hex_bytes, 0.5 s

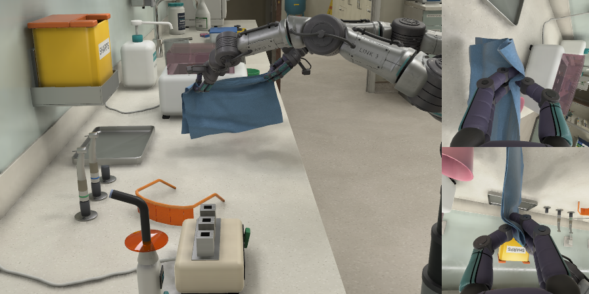R 118 305 1405, -77 63 -10, 27 18 -95, 0, tips 0 -1 94, 8 0 98, -8 0 98. L -65 315 1355, -45 64 62, -18 -75 64, 0, tips 0 3 94, 8 -1 96, -8 0 96. Camera 474, -1 33 94, 100 2 0

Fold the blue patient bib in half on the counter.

89984587F7DD835824FFD8008008008008008008008008007BD72D8CA878853811FFF800800800800800800800800800
